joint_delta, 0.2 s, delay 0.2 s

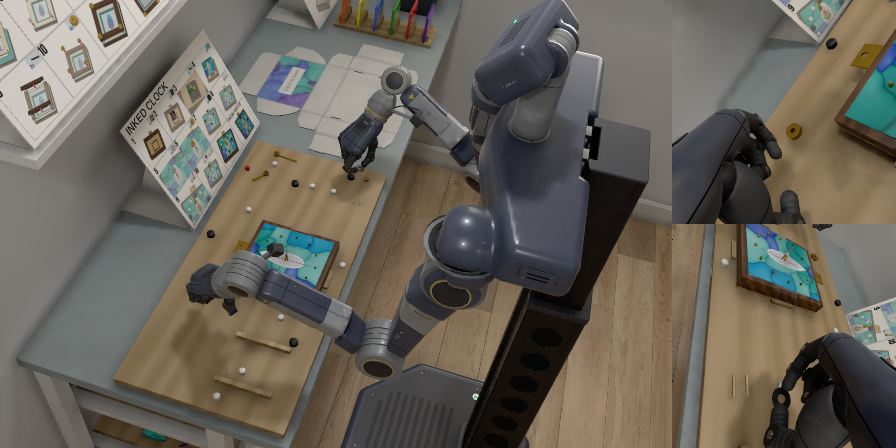R joints 87 27 -62 104 -118 102 116, 371 -302 92, 0 -1 -100, 50 87 -1, 7, tips 18 31 107, 19 61 108, 6 45 63, -10 43 57, -21 42 51. L joints 0 22 6 93 16 -83 -28, 532 172 79, -1 0 -100, -90 43 1, 20, tips 16 -22 106, 17 -72 108, 6 -43 74, -10 -40 66, -21 -40 59. Torso joints 608. Base. Camera 95 982 1330, 16 -65 -74, -95 -30 6

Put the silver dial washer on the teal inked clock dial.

R387458455556423434635493t500512494i502486492m500500500r500500500l500500500 L463590479328475601533500t500500500m500500500r500499499l500500500 B500500500
